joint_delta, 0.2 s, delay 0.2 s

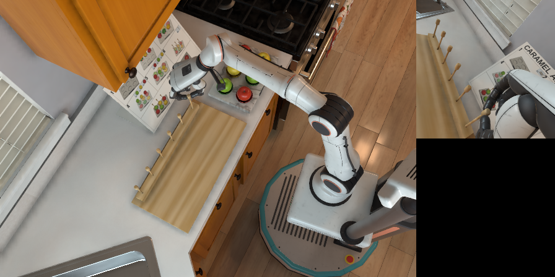R joints 19 15 84 13 69 -79, 678 -91 133, 1 1 -100, 87 49 1, 0, tips 24 51 154, 27 80 156, 9 61 95, -14 58 85, -30 58 77. Torso joints 408. Base. Camera 274 475 1460, 19 -30 -93, -93 -35 -8

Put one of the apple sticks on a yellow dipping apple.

R523490458468571486500t502510496i502490495m500501495r500502495l500502496
